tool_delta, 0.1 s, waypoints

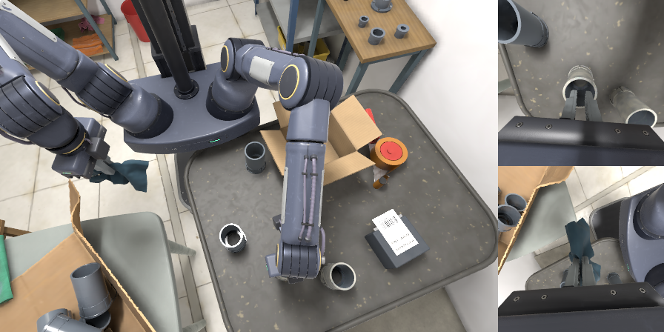R -345 517 231, 0 100 0, 7 0 100, 4. L 64 728 36, 0 100 0, 98 0 21, 14. Base. Camera 867, -5 91 40, 100 5 0

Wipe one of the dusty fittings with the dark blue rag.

R500500500500500501502 L499498518500500500500 B500499500
